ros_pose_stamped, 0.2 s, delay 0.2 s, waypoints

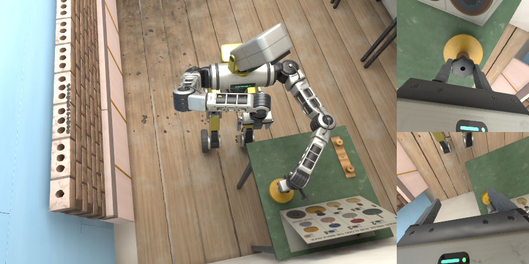R 341 9 357, 0 0 -100, 0 100 0, 110. L 566 173 116, -1 0 -100, 21 -98 0, 48. Base. Camera 783 -216 1401, -39 -1 -92, 6 100 -3
right_pose: {position: {x: 0.3414, y: 0.0090, z: 0.3574}, orientation: {x: -0.001, y: -1.000, z: 0.000, w: 0.000}}
right_gripper: {position: 0.1100}
left_pose: {position: {x: 0.5656, y: 0.1730, z: 0.1163}, orientation: {x: -0.995, y: -0.105, z: 0.003, w: 0.001}}
left_gripper: {position: 0.0482}
base: {forward: 0.0000, left: 0.0000, turn_left: 0.000}

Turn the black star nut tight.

right_pose: {position: {x: 0.3417, y: 0.0089, z: 0.3571}, orientation: {x: -0.001, y: -1.000, z: 0.000, w: 0.000}}
left_pose: {position: {x: 0.5656, y: 0.1729, z: 0.1162}, orientation: {x: -0.981, y: 0.192, z: 0.003, w: 0.002}}
left_gripper: {position: 0.0384}
base: {forward: -0.0001, left: 0.0000, turn_left: 0.000}
